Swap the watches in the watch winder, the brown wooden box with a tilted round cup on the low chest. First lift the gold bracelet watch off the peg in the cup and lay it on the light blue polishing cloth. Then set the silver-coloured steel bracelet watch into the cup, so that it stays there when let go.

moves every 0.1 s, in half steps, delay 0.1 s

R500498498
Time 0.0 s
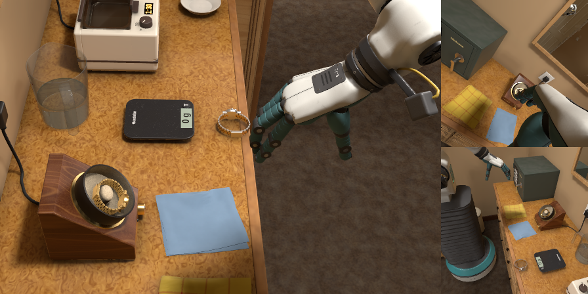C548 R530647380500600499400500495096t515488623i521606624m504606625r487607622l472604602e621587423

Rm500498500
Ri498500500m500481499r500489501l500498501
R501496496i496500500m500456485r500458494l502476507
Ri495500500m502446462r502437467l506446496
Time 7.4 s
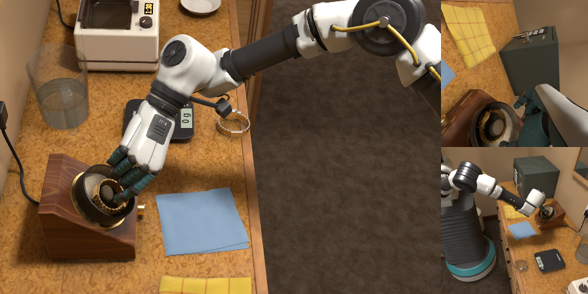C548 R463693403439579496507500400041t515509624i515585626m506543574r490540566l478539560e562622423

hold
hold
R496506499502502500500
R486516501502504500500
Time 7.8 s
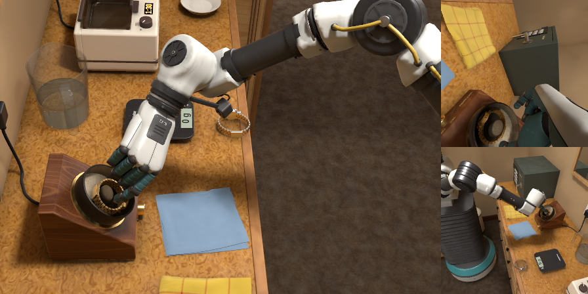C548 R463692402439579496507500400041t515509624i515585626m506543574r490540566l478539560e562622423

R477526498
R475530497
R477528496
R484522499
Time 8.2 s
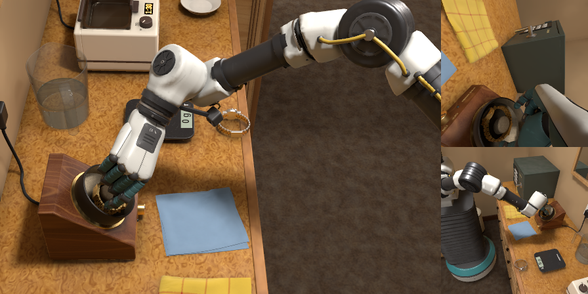C548 R459698402439579497505500400041t515509624i515585626m506543574r490540566l478539560e557625420

R493514497
R502508498
R508508499
R512508498
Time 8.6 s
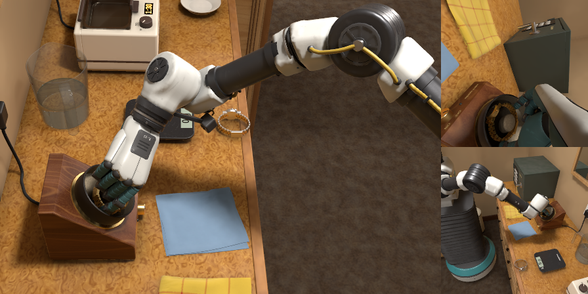C548 R457701403439579497505500400040t515509624i515584626m506543574r490540566l478539560e554627418

hold
R506500497i501501500
hold
Rt502500500i501502500
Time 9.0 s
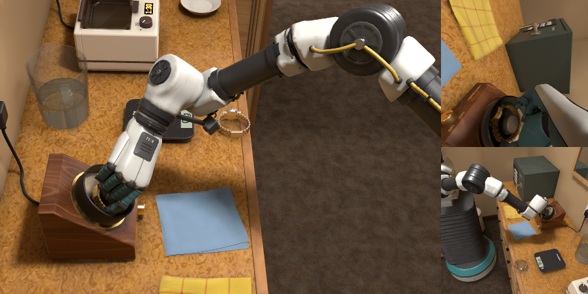C548 R458702403439579497505500400040t514509624i515584626m506543574r490540566l478539560e555627419

hold
Rt502506500i501495500m500500499
Rt502512499i501488499m500500497r500500497l501500497
Rt502517498i501483498
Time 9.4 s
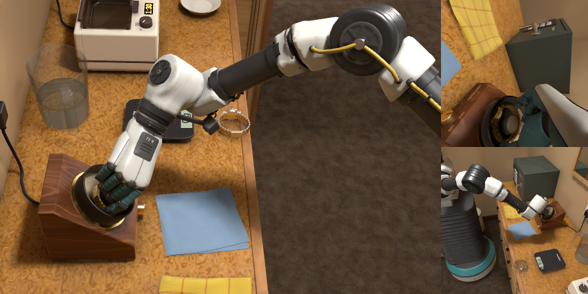C548 R458702403439579497505500400039t514509624i515583626m506543574r490540566l478539559e555627419

Rt502516499m500500497r500500497
R508492499t502517498i502483498m500500497r500500497l501501497
R512482498m500500497r500500497
R520468498m500500497r500500497
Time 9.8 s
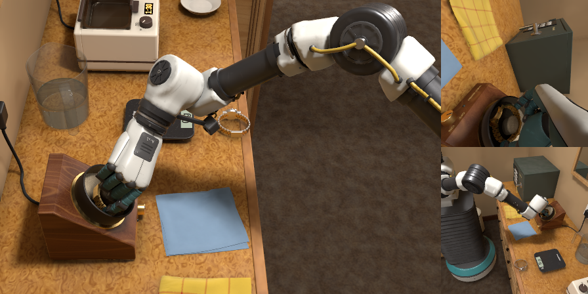C548 R458702403439579497505500400037t513511624i515582625m506543570r490540562l479540555e555627419

R533454500500498500500m500500497r500500497l500500498
R552458505500494500500
R575474510500488502500t501516499m500500497r500501497l500500498
R595502517498482502500
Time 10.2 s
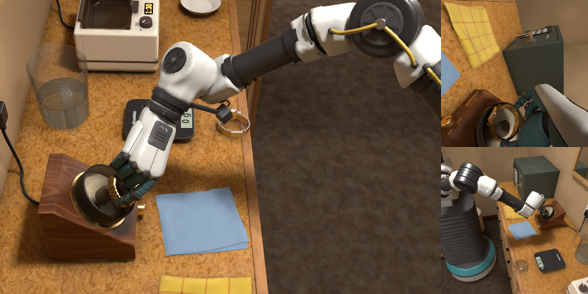C548 R466696403439579496507501400036t514512624i515581625m506544566r491540559l479540553e562623424

R608526521498478502500
R614546522498474502500m500501498r499501499l500501499
R608554521500474502500
R595556517500476500500
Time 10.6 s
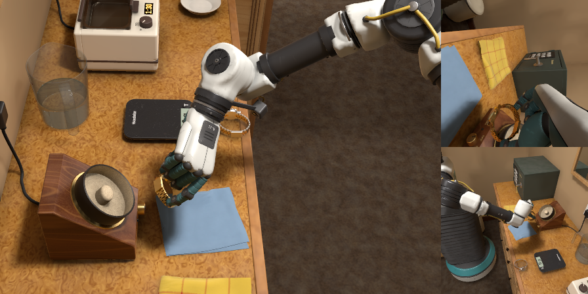C548 R486702407438577486522500402036t514512624i515581625m506544563r490541557l479541551e578630439

R578556514500482500500r500502499l500501499
R554552508500486500500
R534548506500490500500
R519532503
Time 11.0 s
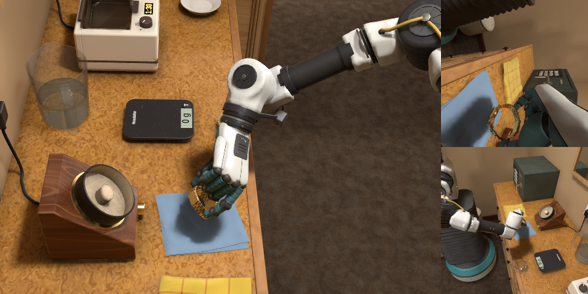C548 R499713409439576479533500406036t514512624i515581625m506545563r490543556l478542550e590644447

R508516501502496498500
hold
hold
hold
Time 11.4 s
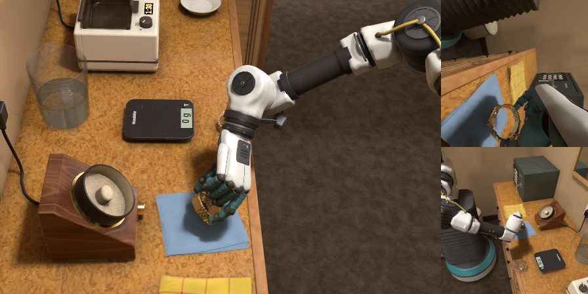C548 R500716410440577478536500407036t514512624i515581625m506545563r490543556l478542550e589645447

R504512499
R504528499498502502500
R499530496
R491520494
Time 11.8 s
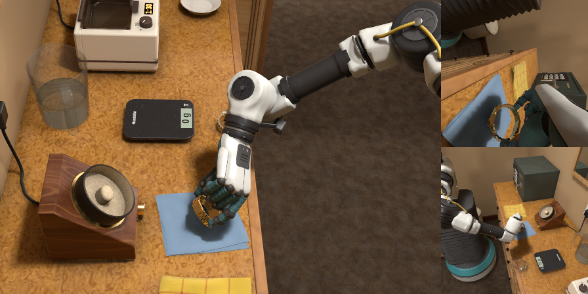C548 R500720410440576477535500406036t514512624i515581625m506545563r490543556l478542550e588645447

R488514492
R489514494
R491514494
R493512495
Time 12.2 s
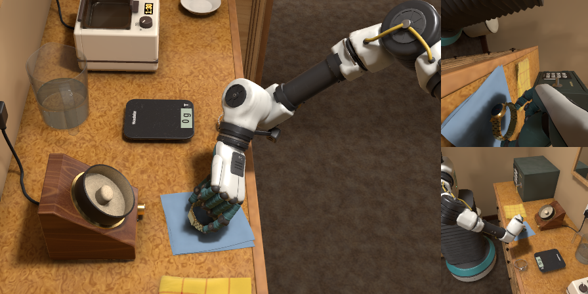C548 R498724409440576477535500406036t513512624i515581625m506545563r490543556l478542550e583644445

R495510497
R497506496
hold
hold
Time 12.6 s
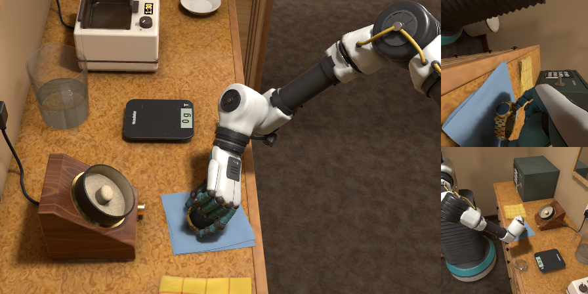C548 R496726409440576478535500406035t514513624i515580625m506545563r490543556l478542550e579643443

hold
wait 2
Rt501508499i500493499
Rt500501500i500499500
Rt500498500i500502500
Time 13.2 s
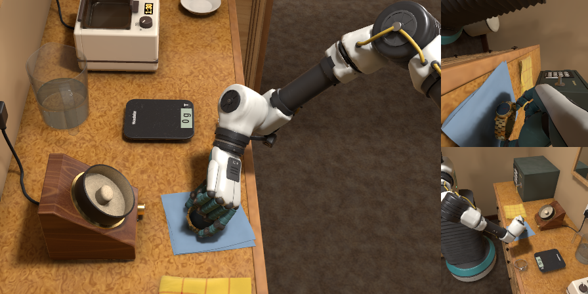C548 R496726408440576477535500406035t514512624i515580625m506545563r490543556l478542550e579643443

Rt500496500i500504500
Rt500490500i500510500m500499503r500499502l500499501
Rt501489500i500511500m500500506r500496504l501498505
Rt501493500m500500506r500499505l500499504
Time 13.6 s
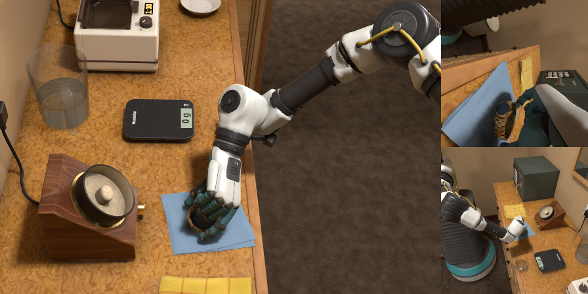C548 R496726408440576477535500406046t513505625i515588625m506544565r490542557l478541551e579643443

Rt501498500i500502500m500500506r500499503l501498504
Rm500500505r500501504l500499504
Rm500500504r500501504l501499504
R506486499r500501503
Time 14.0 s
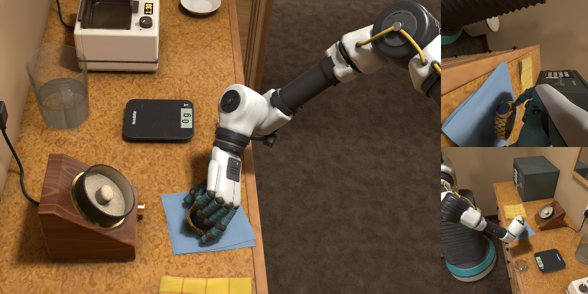C548 R496726408440576477535500406053t514501624i515593625m506544572r490541562l478539557e579643443

R508468501r500500502
R515448516500500498500m500500501l500500501
R524434540497498494500r500499501
R530438576496500491500
